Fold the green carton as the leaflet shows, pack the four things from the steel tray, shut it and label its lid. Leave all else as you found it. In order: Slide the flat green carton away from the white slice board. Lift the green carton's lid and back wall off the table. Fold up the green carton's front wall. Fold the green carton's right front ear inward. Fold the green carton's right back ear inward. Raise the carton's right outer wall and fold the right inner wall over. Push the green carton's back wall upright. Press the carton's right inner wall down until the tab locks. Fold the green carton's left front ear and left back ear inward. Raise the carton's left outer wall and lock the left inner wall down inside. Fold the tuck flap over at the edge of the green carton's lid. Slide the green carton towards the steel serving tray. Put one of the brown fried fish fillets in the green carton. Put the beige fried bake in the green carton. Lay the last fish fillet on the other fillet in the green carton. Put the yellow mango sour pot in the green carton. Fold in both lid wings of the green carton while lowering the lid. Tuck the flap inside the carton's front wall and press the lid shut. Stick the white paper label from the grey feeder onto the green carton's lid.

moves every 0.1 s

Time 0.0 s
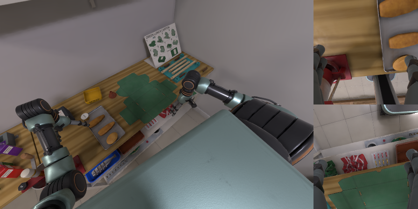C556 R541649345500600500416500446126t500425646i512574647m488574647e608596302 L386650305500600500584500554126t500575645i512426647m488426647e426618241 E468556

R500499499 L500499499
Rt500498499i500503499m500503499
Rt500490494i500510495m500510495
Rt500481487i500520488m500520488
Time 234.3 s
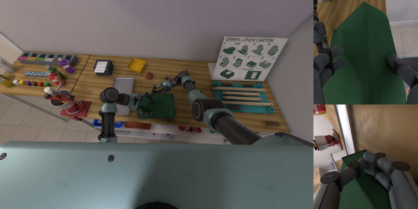C563 R495667361414550486551586496000t500496645i512504646m488504646e553604297 L493646323576564513496525403072t500545645i512456646m488456646e451629238 E501563

L500510504510500500500t500501501
L499510507508500500500
L500508509503500500500
R500499499 L500506510t500497500
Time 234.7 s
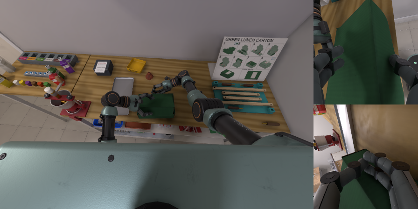C563 R495667361414550487551586496000t500496645i512504646m488504646e553604298 L493650326576562519495535406075t500548646i512456646m488456646e450629236 E501563

L500505511497499500500t500496500
L500505511496499500500
L500503507497500500500t500495500
Lt500493500
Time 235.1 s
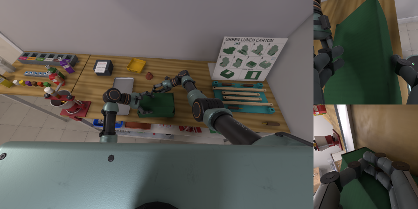C563 R495667361414550487551586496000t500496645i512504646m488504646e553603297 L493651329576563516496529405077t500550645i512456646m488456646e449629241 E501563

Lt500492500
Lt500491500
Lt500490500
Lt500490500
Lt500489500
Lt500489500
Lt500488500
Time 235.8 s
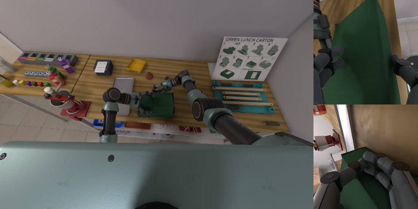C563 R495667361414550487551586496000t500496645i512504646m488504646e553603298 L493652329576563515496529404075t500548645i512456646m488456646e449629242 E501563

hold
Lt500488500
Lt500488500
Lt500488500
Lt500488500
Lt500488500
hold
hold
Lt500488499
hold
hold
hold
hold
hold
hold
hold
hold
hold
hold
hold
hold
hold
hold
hold
hold
hold
hold
hold
Lt500489500
hold
hold
hold
hold
hold
hold
hold
Lt500489499
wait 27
Lt500490500
hold
hold
hold
Lt500489500
hold
hold
hold
hold
hold
hold
Lt500489499
hold
hold
hold
hold
hold
hold
hold
hold
hold
hold
hold
hold
hold
hold
hold
hold
hold
hold
hold
hold
hold
hold
hold
hold
hold
Lt500490500
hold
hold
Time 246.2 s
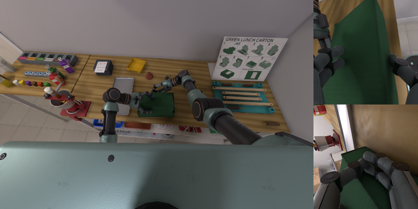C563 R495667362414550487551586497000t500496645i512504646m488504646e553603298 L492652329576563515495529404072t500545645i512456646m488456646e449629241 E501563

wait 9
Lt500489499
hold
hold
hold
hold
hold
hold
L501497503498500500500
L501495503494501500500
L502493503493501500500t500490500
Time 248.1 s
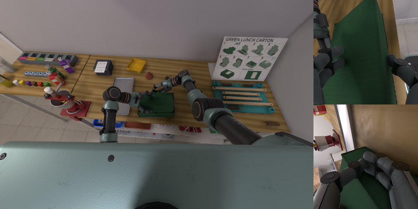C563 R495667361414550487551586496000t500496645i512504646m488504646e553603297 L493651329576563512495524403069t500542645i512456646m488456646e449629244 E501563

L501494502493502500500
L501495503495501500500t500495500
L500498505t500497500
L501500505t500497500
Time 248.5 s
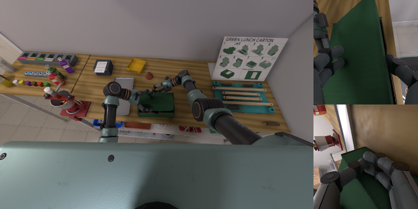C563 R495667361414550487551586496000t500496645i512504646m488504646e553603297 L493650330576564506493517402068t500541645i512456646m488456646e449628249 E501563

L501501504t500498500
L501501504t500498500
L500502503t500499500
L500501502
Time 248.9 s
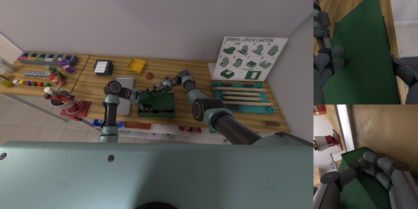C563 R495667361414550487551586496000t500496645i512504646m488504646e553603297 L493651332577564506493517402070t500543646i512456646m488456646e448628250 E501563

Lt500498500
hold
hold
Lt500497500
hold
hold
hold
hold
hold
hold
hold
Lt500497500
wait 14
L501500499501500500500
L501502497505500500500
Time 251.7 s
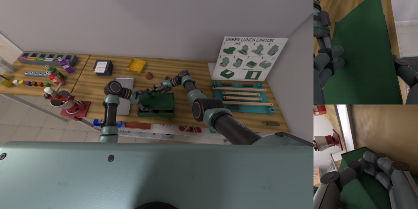C563 R495667361414550487551586496000t500496645i512504646m488504646e553603297 L493651332576564506493518402072t500545645i512456646m488456646e448628250 E501563

L500505495508500500500
L500506493509500500500
L500507493508500500500
L501507493507500500500
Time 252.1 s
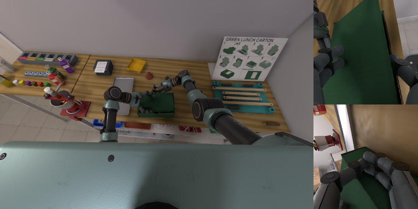C563 R495667361414550487551586496000t500496645i512504646m488504646e553604297 L493654330576563513493529404072t500545645i512456646m488456646e449629244 E501563

L500507494506500500500
L500506495500499500500
L500502498493499500500
L501501499490500500500
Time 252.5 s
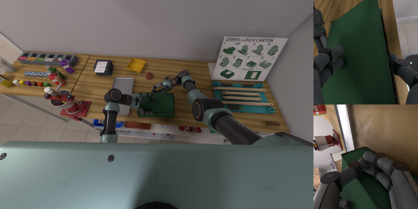C563 R495667361414550487551586496000t500496645i512504646m488504646e553604297 L493655329577563512494526404074t500546646i512456646m488454646e449629242 E501563

L500502499488500500500
L500503499484500500500m500503501
L500505499481500501500m500504501
L500507498484500501500m500505501
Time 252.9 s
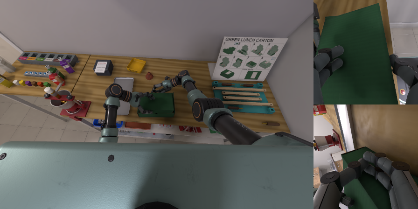C563 R495667361414550487551586496000t500496645i512504646m488504646e553603298 L493655329577564500493508401074t500546646i512456646m488453646e448628249 E501563

L500509498488500501500t500496500
L500509498491500501500m500506502
Lt500498500
Lt500502500m500505501
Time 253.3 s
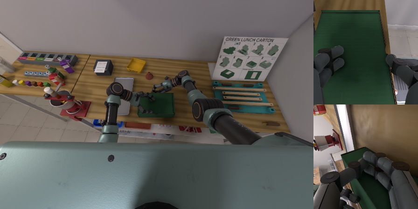C563 R495667361414550486551586496000t500496645i512504646m488504646e553604297 L493657328577564496494501400070t500543646i512456646m488455647e448628251 E501563

hold
hold
hold
L501502497
hold
Lm500504500
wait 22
Lm500504500
Rt500502499
hold
hold
hold
hold
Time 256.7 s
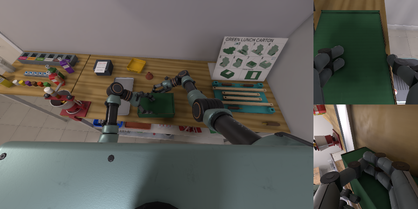C563 R495667361414550486551586496000t500496645i512504646m488504646e553604297 L493657328577564496494501400072t500545646i512456646m488456647e448628252 E501563

R502488502 L499498496498500500500t500498500i500503500m500506500
R505477507t500498500i500502500m500502500 L498493495t500489500i500511500m500512500
R507471510t500488501i500511501m500511501 L497490496t500488500i500512500m500512500
R508470510501500500500t500482501i500514500m500515500 L497488497t500488500i500512500m500512500
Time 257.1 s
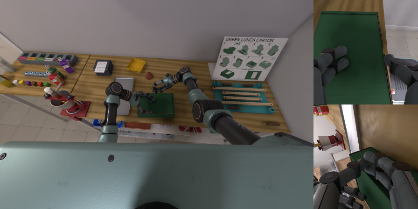C563 R496660364414550486551586496000t500493645i512506646m488506646e554604296 L492655327577564495494499400056t500537646i512464646m488465647e447628251 E501563

R510466507505499501500t500482500i500517500m500518500 L495485497t500488500i500512500m500512500
R512463503510498501500t500489500 L494481497500500499500t500488500i500512500m500512500
R510474498514497501500 L494479498500499499500t500487500i500512500m500512500
R508485496517497501500 L495478499t500487500i500512500m500512500
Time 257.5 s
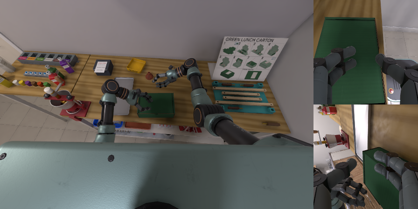C563 R501647366414551491550586508030t500476645i512522646m488523646e555609292 L490648327577563495494499400028t500523646i512477647m488478647e444628251 E501563

R506494496519497501500 L496480504t500495500m500504500
R506496497519497500500 L497482508500499499500t500495498i500504499m500504499
R506497497519496499500 L499484512t500496500i500503500m500504500
R506497497519496499500 L501485515t500496499i500502499m500503499
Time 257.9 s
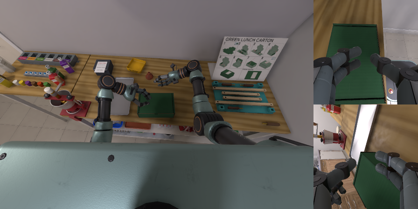C563 R503645365415552501549580534031t500476645i512523646m488524646e556615285 L488640330578563496495499400013t500515645i512485646m488485646e442627256 E501563

R505496498519496499500 L502487517500499499500t500491497i500506498m500507498
R506496499518497499500 L502488517t500499500i500502500m500502500
R506496500518497498500 L502489517t500498500i500502500m500502500
R505496500519496497500 L502489517501499499500t500494498i500504499m500505499
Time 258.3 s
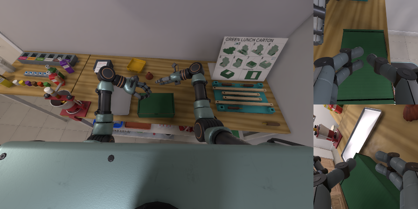C563 R506644365415552511549567556031t500476645i512523646m488524646e557618279 L489636337578562496496499400005t500511644i512488646m488489646e443625264 E501563

R505496500519496497500 L502489518t500501500i500499500m500500501
R505496500518496497500 L502489518500499499500t500503501i500499501m500498501
R506496501518497496500 L502488518m500497501
R506496501519497496500 L502488517500499499500
